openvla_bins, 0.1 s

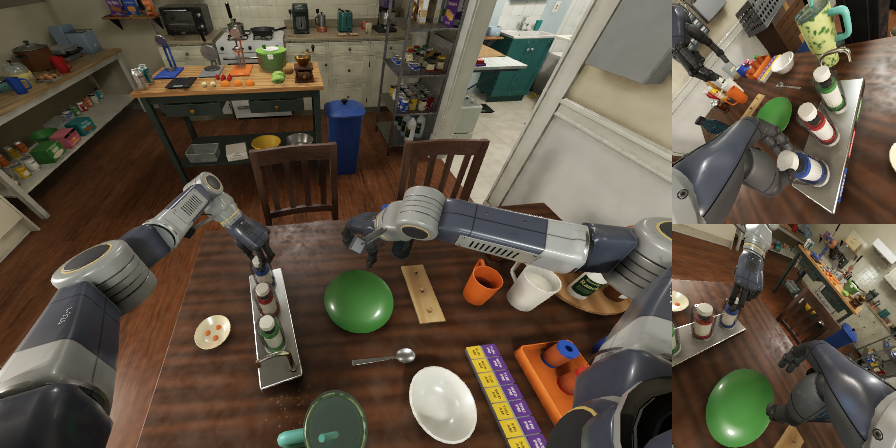R 57 67 619, 0 70 71, -56 -59 58, 56, tips 16 11 125, 24 83 126, 6 82 126, -10 40 66, -22 39 59. L -224 102 744, 0 70 71, -92 -28 28, 23, tips 13 -28 124, 25 -64 125, 5 -67 125, -11 -43 56, -22 -42 51. Base. Camera 777, 0 -70 -71

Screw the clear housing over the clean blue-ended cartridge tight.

128 128 128 128 128 128 149 128 128 128 128 128 128 128 128 128 128 128 128 128 128 128 128 128 128 128 128 128 22 128 128 128 128 128 128 128 128 128 128 128 128 128 128 128 128 128 128
